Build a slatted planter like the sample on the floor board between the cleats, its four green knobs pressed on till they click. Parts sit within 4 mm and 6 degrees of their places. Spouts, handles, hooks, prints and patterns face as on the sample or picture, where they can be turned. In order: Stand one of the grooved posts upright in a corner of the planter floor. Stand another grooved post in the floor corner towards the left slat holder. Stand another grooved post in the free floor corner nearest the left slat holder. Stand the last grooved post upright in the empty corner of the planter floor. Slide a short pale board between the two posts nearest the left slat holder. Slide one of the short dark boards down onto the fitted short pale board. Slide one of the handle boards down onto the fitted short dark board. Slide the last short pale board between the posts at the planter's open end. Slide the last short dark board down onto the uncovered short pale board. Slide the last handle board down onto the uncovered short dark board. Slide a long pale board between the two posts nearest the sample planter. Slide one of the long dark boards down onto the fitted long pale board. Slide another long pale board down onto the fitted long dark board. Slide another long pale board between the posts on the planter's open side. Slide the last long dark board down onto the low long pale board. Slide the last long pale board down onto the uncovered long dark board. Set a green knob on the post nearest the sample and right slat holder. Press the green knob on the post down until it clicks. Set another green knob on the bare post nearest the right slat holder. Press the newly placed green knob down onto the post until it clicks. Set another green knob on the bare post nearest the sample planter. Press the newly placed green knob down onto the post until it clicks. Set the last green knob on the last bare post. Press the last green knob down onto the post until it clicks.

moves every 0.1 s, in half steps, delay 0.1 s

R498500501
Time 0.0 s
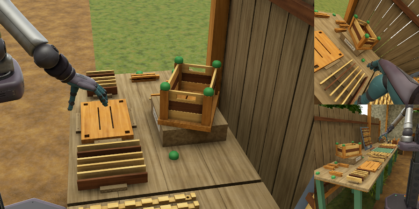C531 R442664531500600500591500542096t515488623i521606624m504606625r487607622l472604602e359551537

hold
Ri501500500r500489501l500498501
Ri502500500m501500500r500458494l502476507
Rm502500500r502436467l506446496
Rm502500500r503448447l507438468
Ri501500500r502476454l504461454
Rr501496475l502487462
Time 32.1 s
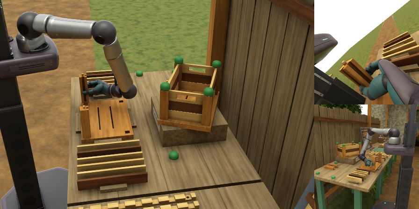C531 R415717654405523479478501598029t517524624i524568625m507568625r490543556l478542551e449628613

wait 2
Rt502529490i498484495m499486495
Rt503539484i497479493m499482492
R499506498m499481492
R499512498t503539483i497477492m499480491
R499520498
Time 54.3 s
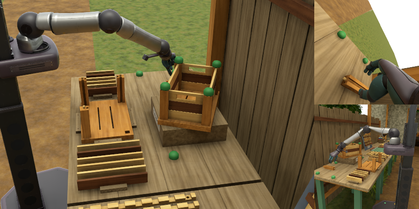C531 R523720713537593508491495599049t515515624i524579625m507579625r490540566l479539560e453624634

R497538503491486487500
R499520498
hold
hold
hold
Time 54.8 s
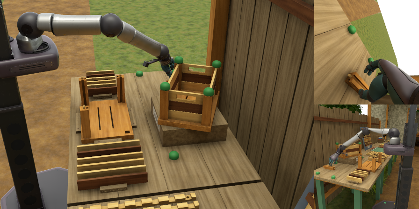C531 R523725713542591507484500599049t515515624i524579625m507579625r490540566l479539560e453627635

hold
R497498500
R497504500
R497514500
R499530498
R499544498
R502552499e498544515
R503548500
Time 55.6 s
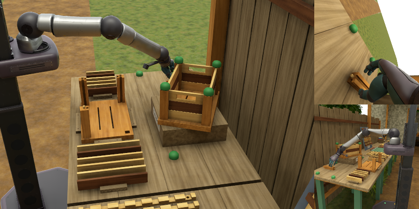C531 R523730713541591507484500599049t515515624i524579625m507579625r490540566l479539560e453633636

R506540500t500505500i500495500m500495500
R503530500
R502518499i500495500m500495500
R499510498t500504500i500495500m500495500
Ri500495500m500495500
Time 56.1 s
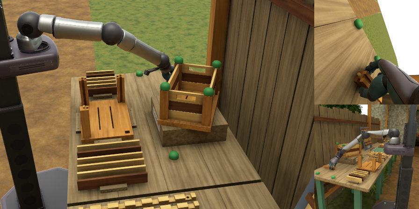C531 R524737713541591507484500599039t515519624i524573625m507573625r490540566l479539560e453638639

Rt500503500i500495500m500495500
Rt500503500i500495500m500495500
Rt500499500i500494500m499500500
Rt500507499i499497499m500497499l500500499
Rt501515497i499495498m500494498r500500497l500500498
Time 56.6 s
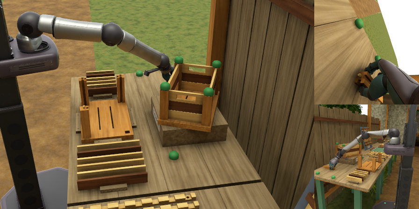C531 R524738713541591507484500599033t515520624i524567626m506569626r490540566l479539560e453639639

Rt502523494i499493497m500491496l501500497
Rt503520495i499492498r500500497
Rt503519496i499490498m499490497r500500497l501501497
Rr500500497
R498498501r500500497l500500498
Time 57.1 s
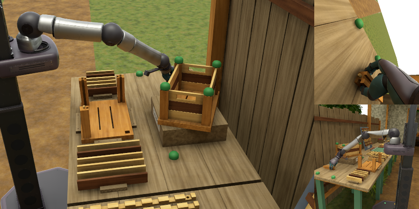C531 R524738713542591506484500599029t514524624i524567625m506568625r490540561l480540555e453638639

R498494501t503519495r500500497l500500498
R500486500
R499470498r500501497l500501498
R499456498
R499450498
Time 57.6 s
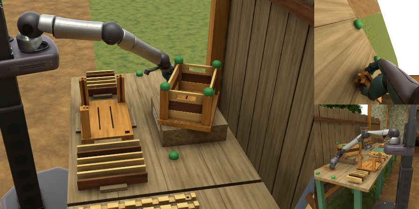C531 R524734713542591507484500599028t515524624i524567626m506567625r491540557l479540553e453635638

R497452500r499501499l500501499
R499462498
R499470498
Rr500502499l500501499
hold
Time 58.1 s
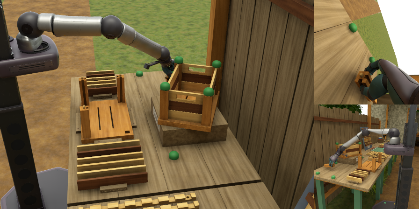C531 R524727713541591507484500599028t515524624i524567626m506567625r490542556l478541552e453629637

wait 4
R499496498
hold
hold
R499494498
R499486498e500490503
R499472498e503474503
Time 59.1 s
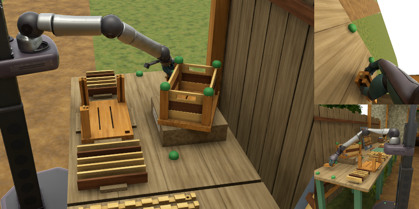C531 R524726713541591507484500599028t515524624i524567626m506567625r490543556l478542551e453628637

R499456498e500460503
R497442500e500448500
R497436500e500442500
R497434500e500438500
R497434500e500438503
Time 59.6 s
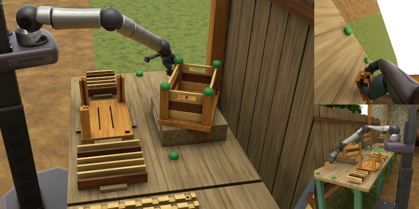C531 R524715713541591507484500599028t515525624i524567626m506567625r490543556l478542551e453618637

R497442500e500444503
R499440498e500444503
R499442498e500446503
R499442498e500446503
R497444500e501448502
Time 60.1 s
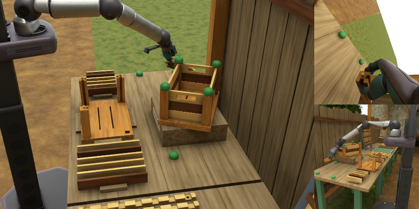C531 R524704713541591507484500599028t515525624i524567626m506567625r490543556l478542551e453606637

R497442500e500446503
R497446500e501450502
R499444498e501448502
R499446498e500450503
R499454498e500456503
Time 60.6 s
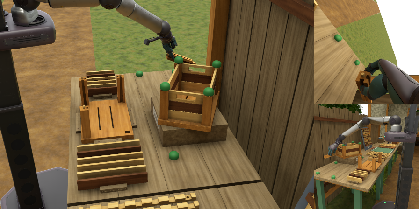C531 R524693713541591507484500599028t515525624i524567626m506567625r490543556l478542551e453595637

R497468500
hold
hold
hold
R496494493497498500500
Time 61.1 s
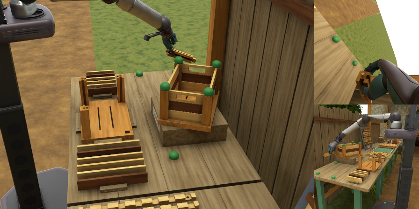C531 R524689713541591507484500599028t515525624i524567626m506567625r490543556l478542551e453591637

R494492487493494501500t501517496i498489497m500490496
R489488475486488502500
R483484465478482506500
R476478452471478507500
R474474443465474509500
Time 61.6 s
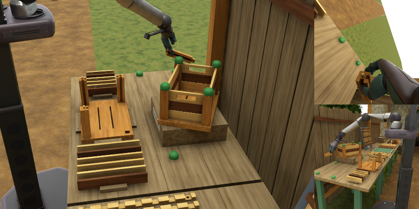C531 R522687708539592500476510596028t515524624i524567625m506567625r490543556l478542551e453586639

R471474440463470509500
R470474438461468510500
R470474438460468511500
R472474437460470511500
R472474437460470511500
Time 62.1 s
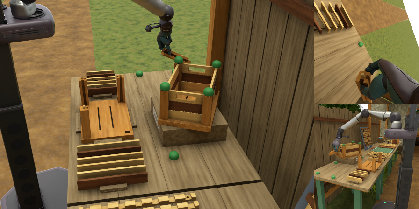C531 R516682695534593483455532583028t515524624i524567625m506567625r490543556l478542551e452576644

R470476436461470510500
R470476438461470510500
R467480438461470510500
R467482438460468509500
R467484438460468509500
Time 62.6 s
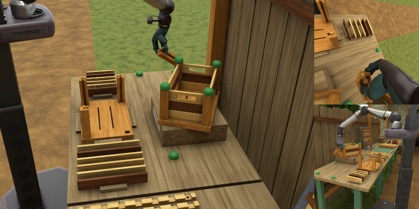C531 R510678682533588466436548560028t515524624i524567625m506567625r490543556l478542551e450570649

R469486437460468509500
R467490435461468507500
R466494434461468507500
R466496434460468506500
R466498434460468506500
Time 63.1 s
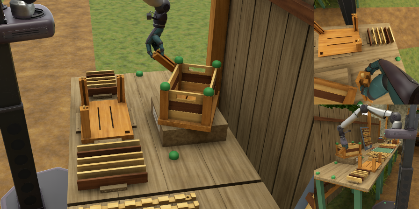C531 R504676668538578451423556529028t515524624i524567625m506567625r490543556l478542551e448566655

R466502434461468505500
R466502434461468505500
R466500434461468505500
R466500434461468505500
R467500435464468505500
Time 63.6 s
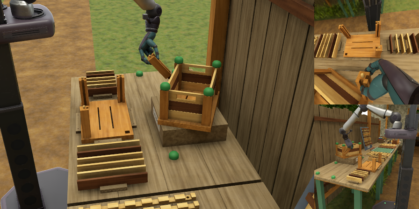C531 R498676655548565441418557495028t515524624i524567625m506567625r490543556l478542551e446563662

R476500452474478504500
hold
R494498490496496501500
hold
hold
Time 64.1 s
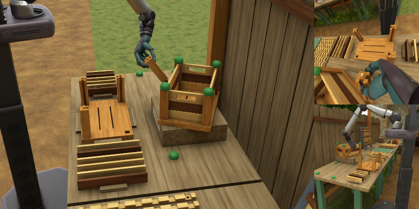C531 R495676649553559439418554480028t514524624i524567625m506567625r490543556l478542551e445563665

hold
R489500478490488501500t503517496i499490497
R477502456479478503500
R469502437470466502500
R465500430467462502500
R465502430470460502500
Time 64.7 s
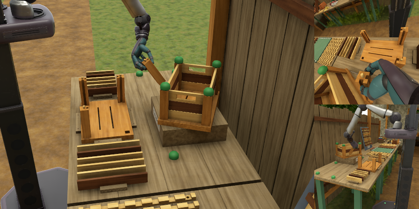C531 R492677641562551441422549461028t515524624i524567625m506567625r490543556l478542551e443562669

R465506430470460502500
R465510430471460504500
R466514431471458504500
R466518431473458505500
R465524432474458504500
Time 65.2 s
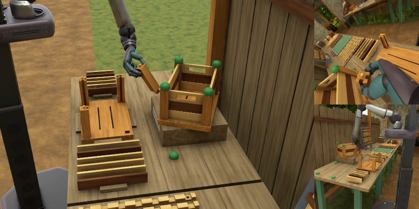C531 R486679627577542452437536431028t515524624i524567625m506567625r490543556l478542551e440566679

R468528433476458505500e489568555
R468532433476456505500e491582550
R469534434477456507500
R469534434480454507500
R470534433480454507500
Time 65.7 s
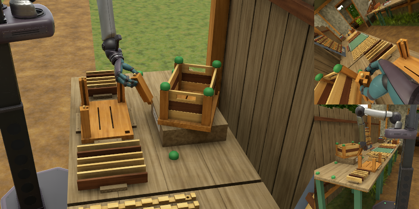C531 R480685614587539470461520410028t515524624i524567625m506567625r490543556l478542551e438582689

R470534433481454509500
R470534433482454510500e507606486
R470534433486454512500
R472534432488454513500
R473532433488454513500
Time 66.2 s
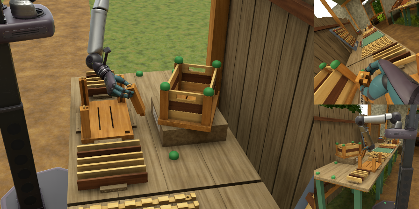C531 R475692602590543495491506401028t515524624i524567625m506567625r490543556l478542551e439604687

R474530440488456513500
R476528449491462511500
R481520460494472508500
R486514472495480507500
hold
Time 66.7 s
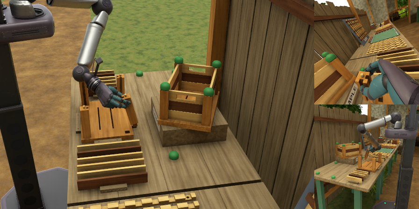C531 R471698593586550514516500401028t515524624i524567625m506567625r490543556l478542551e439621679

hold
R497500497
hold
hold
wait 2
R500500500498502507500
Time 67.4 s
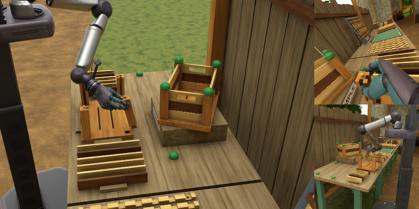C531 R471698592585551515518500402028t515524624i524567625m506567625r490543556l478542551e439622678

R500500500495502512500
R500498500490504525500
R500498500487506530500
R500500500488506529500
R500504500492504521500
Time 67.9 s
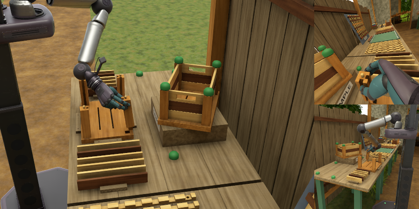C531 R471699592576564510516496401028t515524624i524567625m506567625r490543556l478542551e439617682

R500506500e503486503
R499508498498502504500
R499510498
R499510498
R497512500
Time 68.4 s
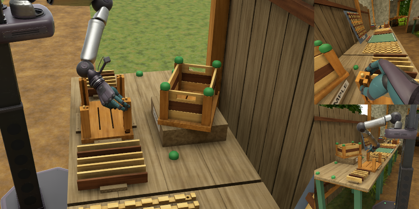C531 R471701592573568507515495401028t515524624i524567625m506567625r490543556l478542551e439616682

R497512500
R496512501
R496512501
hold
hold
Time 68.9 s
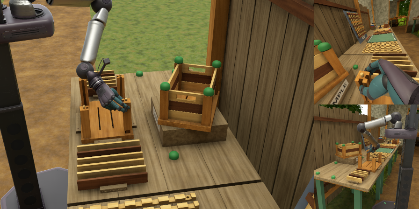C531 R470703592574567507514495401028t518524624i524567625m506566625r490543556l478542551e439617682

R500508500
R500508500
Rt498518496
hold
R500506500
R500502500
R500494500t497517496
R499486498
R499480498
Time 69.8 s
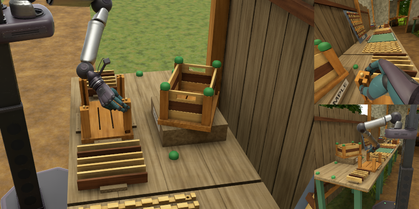C531 R470702592573568507514495401028t516524624i524567625m506567625r490543556l478542551e439616683

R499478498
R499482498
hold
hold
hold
